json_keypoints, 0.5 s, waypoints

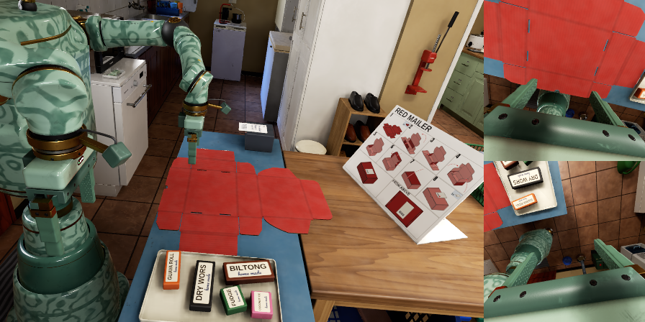R 312 -477 268, 0 0 -100, 0 -100 0, 110. L 453 -11 150, 2 1 -100, 0 -100 -1, 101. Base. Camera 522 -878 628, 8 86 -50, 99 -2 12
{"right": {"points": [311.7, -476.7, 388.2, 311.8, -411.8, 268.2, 311.6, -541.8, 268.3]}, "left": {"points": [451.3, -11.8, 270.1, 453.5, -71.0, 149.4, 453.1, 49.8, 150.7]}, "base": [0.0, 0.0, 0.000]}

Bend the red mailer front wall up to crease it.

{"right": {"points": [311.8, -477.1, 388.0, 311.9, -412.2, 268.0, 311.7, -542.2, 268.1]}, "left": {"points": [504.1, 9.3, 193.6, 510.4, -47.6, 72.1, 509.3, 73.2, 75.5]}, "base": [0.0, -0.1, 0.000]}
